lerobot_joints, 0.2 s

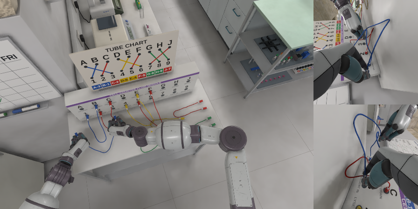R joints 131 22 -103 96 26 -31 7, 895 169 945, 88 4 -47, -2 100 5, 1, tips 19 42 153, 25 69 155, 9 56 78. L joints 148 75 -117 111 61 -19 -32, 840 389 984, 83 25 -50, -32 94 -6, 0, tips 21 -44 154, 24 -72 156, 9 -56 78. Torso joints 301. Base. Camera 427 47 2002, 42 -13 -90, -29 -96 0
{"right_j1.pos": 131.0, "right_j2.pos": 22.2, "right_j3.pos": -102.8, "right_j4.pos": 95.9, "right_j5.pos": 25.8, "right_j6.pos": -30.5, "right_j7.pos": 7.1, "right_grip.pos": 1, "right_thumb_x.pos": 19.4, "right_thumb_y.pos": 41.6, "right_thumb_z.pos": 153.4, "right_index_x.pos": 24.7, "right_index_y.pos": 69.3, "right_index_z.pos": 155.4, "right_middle_x.pos": 8.6, "right_middle_y.pos": 56.3, "right_middle_z.pos": 78.3, "left_j1.pos": 148.4, "left_j2.pos": 74.7, "left_j3.pos": -117.0, "left_j4.pos": 110.6, "left_j5.pos": 60.6, "left_j6.pos": -18.7, "left_j7.pos": -31.9, "left_grip.pos": 0, "left_thumb_x.pos": 20.6, "left_thumb_y.pos": -44.4, "left_thumb_z.pos": 153.8, "left_index_x.pos": 24.2, "left_index_y.pos": -72.2, "left_index_z.pos": 156.2, "left_middle_x.pos": 8.8, "left_middle_y.pos": -56.1, "left_middle_z.pos": 78.1, "t1.pos": 300.6, "forward.pos": 0.0, "left.pos": 0.0, "turn_left.pos": 0.0}

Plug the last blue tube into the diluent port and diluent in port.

{"right_j1.pos": 131.0, "right_j2.pos": 22.1, "right_j3.pos": -102.8, "right_j4.pos": 95.9, "right_j5.pos": 25.9, "right_j6.pos": -30.5, "right_j7.pos": 7.1, "right_grip.pos": 0, "right_thumb_x.pos": 22.9, "right_thumb_y.pos": 59.5, "right_thumb_z.pos": 147.3, "right_index_x.pos": 27.5, "right_index_y.pos": 51.3, "right_index_z.pos": 148.6, "right_middle_x.pos": 8.6, "right_middle_y.pos": 56.3, "right_middle_z.pos": 78.2, "left_j1.pos": 151.9, "left_j2.pos": 74.1, "left_j3.pos": -118.6, "left_j4.pos": 107.8, "left_j5.pos": 85.2, "left_j6.pos": -17.3, "left_j7.pos": -56.5, "left_grip.pos": 0, "left_thumb_x.pos": 22.6, "left_thumb_y.pos": -62.4, "left_thumb_z.pos": 147.9, "left_index_x.pos": 27.2, "left_index_y.pos": -54.2, "left_index_z.pos": 149.2, "left_middle_x.pos": 8.8, "left_middle_y.pos": -56.2, "left_middle_z.pos": 78.0, "t1.pos": 300.4, "forward.pos": 0.1, "left.pos": 0.0, "turn_left.pos": 0.0}
